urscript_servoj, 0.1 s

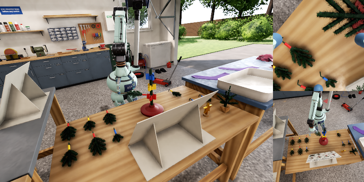R joints 36 17 108 5 50 -42, 339 -266 203, -6 -1 -100, 100 5 -6, 121, tips 0 -68 147, 59 34 147, -60 34 147. Torso joints 212. Base. Camera 1012 -662 537, -72 54 -43, 63 77 -8
servoj([0.6269, 0.2903, 1.8777, 0.0802, 0.8791, -0.7293])
rq_move(38)
set_thumb([0.000, -0.068, 0.147])
set_index([0.059, 0.034, 0.147])
set_middle([-0.060, 0.034, 0.147])
set_torso([0.212])
set_base([0.000, 0.000, 0.0000])

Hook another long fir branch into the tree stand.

servoj([0.6836, 0.3258, 1.8111, 0.0781, 0.9112, -0.5724])
rq_move(37)
set_index([0.060, 0.035, 0.147])
set_middle([-0.060, 0.035, 0.147])
